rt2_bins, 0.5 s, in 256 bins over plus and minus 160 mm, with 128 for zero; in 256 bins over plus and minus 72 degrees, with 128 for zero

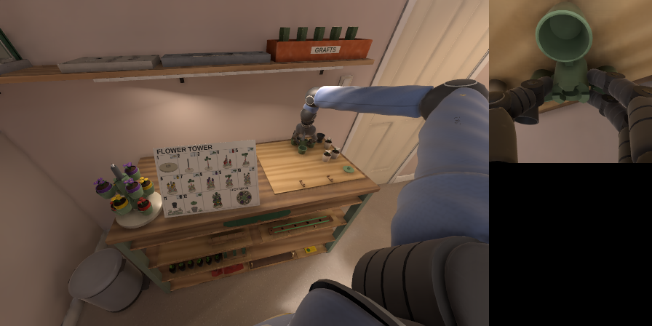R 818 -785 63, 30 -38 -88, 78 62 0, 41, tips 0 -33 177, 15 30 178, -15 31 178. Base. Head -25 39. Camera 133 -45 647, 70 -32 -64, -42 -91 0

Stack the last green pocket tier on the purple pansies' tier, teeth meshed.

0 127 129 138 128 128 128 214 128 131 127 128 125 127 128 126 127 128 128 128 128 128
